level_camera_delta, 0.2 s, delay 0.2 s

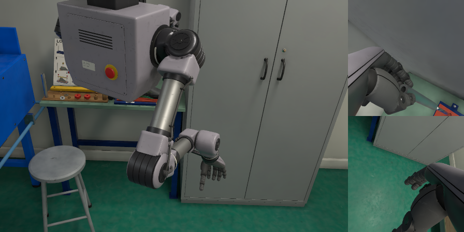R 163 844 923, -7 96 -29, 43 29 86, 96, tips 15 -12 123, 26 105 124, 5 106 125, -16 106 122, -40 102 103. L 24 561 1710, 0 100 2, -51 1 -86, 11, tips 15 -33 124, 21 -58 125, 5 -60 125, -12 -42 56, -28 -40 50. Base. Camera 1691, 2 51 86, 100 -4 0

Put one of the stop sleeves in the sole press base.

R500500500t500500500i500500500 L500537500500500500489t502477492i499511496m500513494r500501500l500500500 B500500500
